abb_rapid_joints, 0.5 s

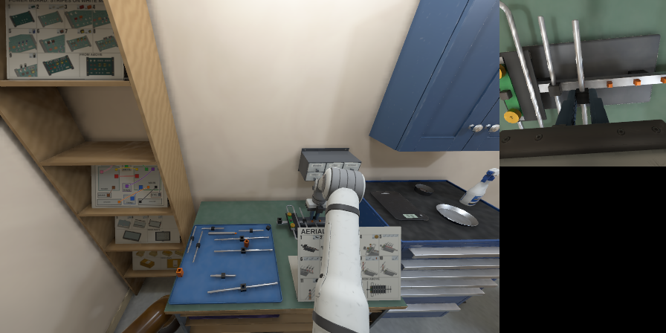R joints 20 56 76 0 49 -21, 674 -227 890, 0 0 -100, 0 -100 0, 17. Torso joints 564. Base. Camera 14 148 1619, 86 -2 -51, -2 -100 0
MoveAbsJ [20.4,55.6,75.6,0.3,48.8,-20.6], vmax, fine, tool0;
g_MoveTo 17.2;
Set_torso [563.9];
Set_base [0.0,0.0,0.0];

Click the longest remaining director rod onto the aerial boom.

MoveAbsJ [20.3,57.0,75.1,0.5,47.5,-20.7], vmax, fine, tool0;
g_MoveTo 0.2;
Set_base [0.1,0.0,0.0];
